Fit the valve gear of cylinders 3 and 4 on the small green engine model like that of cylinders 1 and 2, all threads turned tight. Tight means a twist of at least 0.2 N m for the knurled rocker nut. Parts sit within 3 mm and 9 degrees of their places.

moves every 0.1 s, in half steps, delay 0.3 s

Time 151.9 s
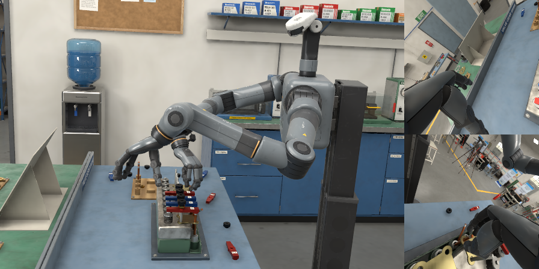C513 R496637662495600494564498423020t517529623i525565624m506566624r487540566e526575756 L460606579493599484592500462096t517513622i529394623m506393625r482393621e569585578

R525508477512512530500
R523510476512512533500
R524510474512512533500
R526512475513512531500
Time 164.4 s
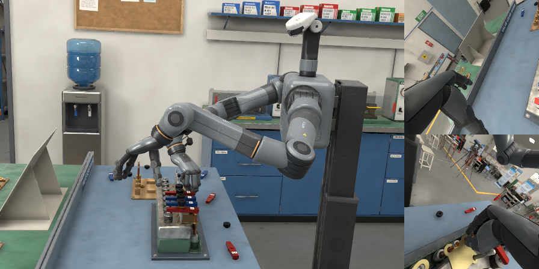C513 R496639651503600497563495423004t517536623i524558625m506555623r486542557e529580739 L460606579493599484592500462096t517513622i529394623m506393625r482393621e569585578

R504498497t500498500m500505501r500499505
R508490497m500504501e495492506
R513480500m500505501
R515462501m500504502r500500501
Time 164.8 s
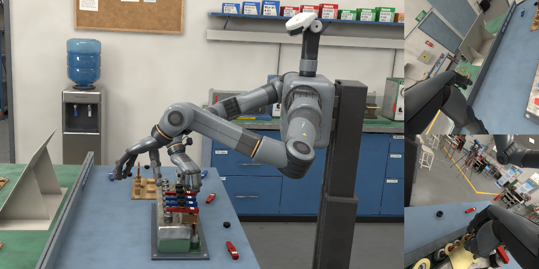C513 R496639651503600496563495423017t517530623i525565625m506562624r487541564e529580739 L460606579493599484592500462096t517513622i529394623m506393625r482393621e569585578

R517444502m500501501
R510422503m500498500
R500408504
R487412518500506500500e485458526
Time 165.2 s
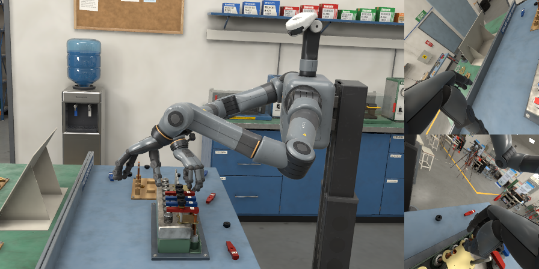C513 R499633651503600497563496423020t517530623i525565625m506567625r487540566e528579742 L460606579493599484592500462096t517513622i529394623m506393625r482393621e569585578

R475432537500512500500e487468540
R461466561500520500500
R449496580502526501500
R445514587501530503500
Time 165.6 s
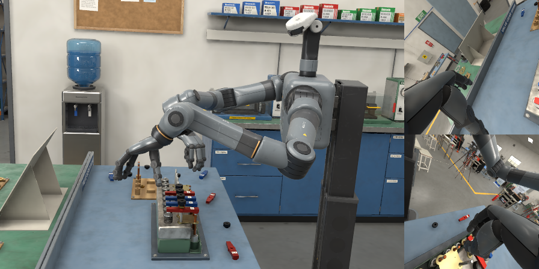C513 R497615654502600497561496421019t517529623i525565625m506565625r487540567e525572747 L460606579493599485592500462096t517513622i529394623m506393625r482393621e569585578

R444522588501530503500
R446522585501528503500
R444522586501528503500e514504561
R444522584502528501500e515500555
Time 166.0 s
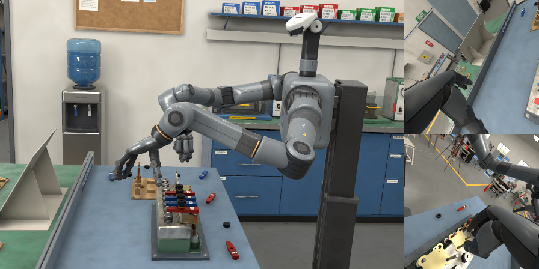C513 R487614670500600497544497410019t517529623i525565625m506565625r487540567e525572761 L460606579493599484592500462096t517513622i529394623m506393625r482393621e569585578

R445524587502528501500
R444522588501528503500
R445522587501528503500
R445522587501528503500
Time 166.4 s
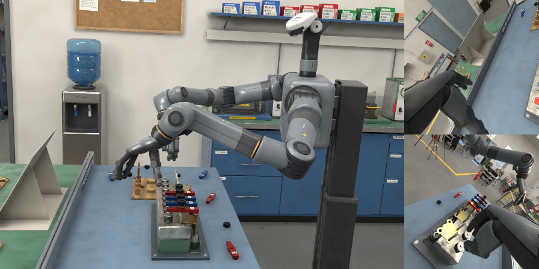C513 R475619689498600498524498403019t517529623i525565625m506565625r487540567e528573775 L460606579493599484592500462096t517513622i529394623m506393625r482393621e569585578

R444522586501528503500
R444520586503528504500
R444522586503528504500e512496521
R444522586501530503500e509494518
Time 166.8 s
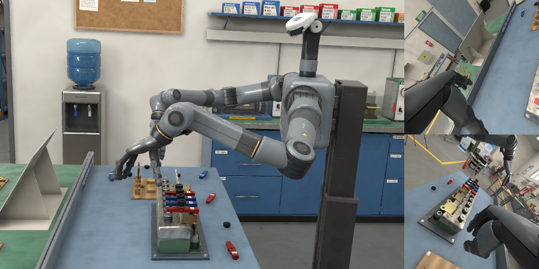C513 R462624708496600499503499400019t517529623i525565625m506565625r487540567e532575783 L460606579493599484592500462096t517513622i529394623m506393625r482393621e569585578

R446520585501528503500
R446522585503528504500
R449520580503526504500
R456524570501524503500
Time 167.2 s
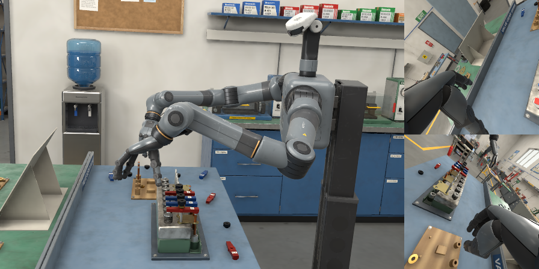C513 R450629727495600501481500402019t517529623i525565625m506565625r487540567e535575788 L460606579493599484592500462096t517513622i529394623m506393625r482393621e569585578

R464528554501518503500
R481536529501510503500
R494538508
R500532500
